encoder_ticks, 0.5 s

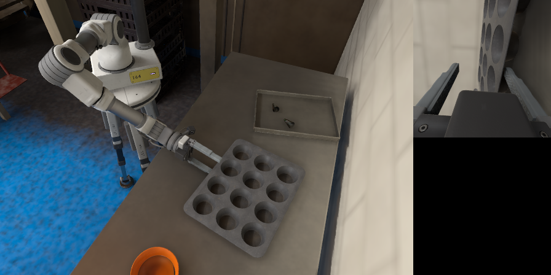R joints 27 75 41 114 -37 -56 58, 604 209 940, 79 59 -14, -11 -8 -99, 80. Torso joints 352. Camera 1075 -4 1655, -62 24 -74, 36 93 0
2357,2896,2515,3341,1622,1408,2704,80,352

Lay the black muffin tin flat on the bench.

2401,2751,2517,3477,1728,1488,2701,80,352
